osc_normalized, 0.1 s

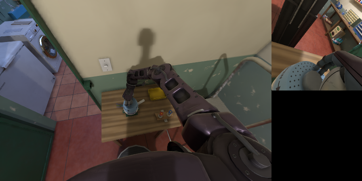R 462 -53 160, -1 0 -100, -81 58 1, 50, tips 11 8 104, 19 71 105, 3 70 105, -8 35 49, -18 34 45. Base. Head -13 56. Camera 122 -17 797, 55 -12 -83, -22 -98 0

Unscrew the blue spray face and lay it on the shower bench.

[0.000, 0.000, 0.000, 0.000, 0.000, -0.057, -0.19, 0.000, 0.000, 0.000, 0.000, 0.000, 0.000, 0.000, 0.000, 0.000, 0.000, 0.009, -0.007, -0.001, -0.008, 0.002, 0.000, 0.000, 0.000, 0.000, 0.000]
